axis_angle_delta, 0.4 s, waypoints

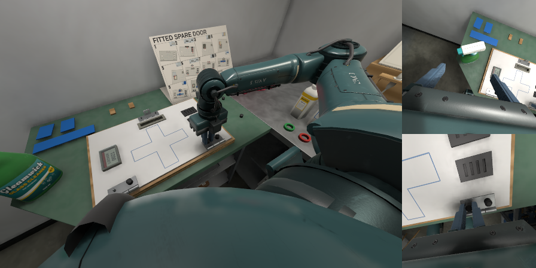R 339 -215 41, -1 0 -100, 2 -100 0, 15. L 396 302 309, 46 7 -88, 14 -99 -1, 105. Base. Head -31 49. Camera 96 -40 419, 56 -34 -76, -52 -86 0

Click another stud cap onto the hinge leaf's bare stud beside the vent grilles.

right position: 0.0 0.0 -1.4; gripper: 0.0
left position: 0.0 0.0 0.0
base: 0.0 0.0 0.0
